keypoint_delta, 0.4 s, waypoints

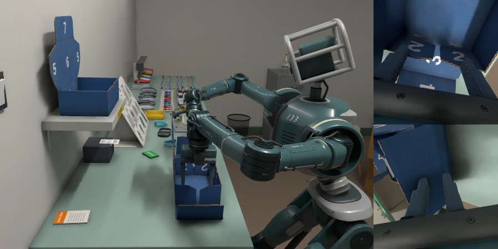R 43 509 1371, 3 74 -67, -3 67 74, 22. L 47 539 1087, -2 100 0, 100 2 6, 80. Base. Camera 627, 1 30 95, 100 -2 0

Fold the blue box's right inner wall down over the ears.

R502515470500461470499502495 L500504500497500500505500500 B500500500
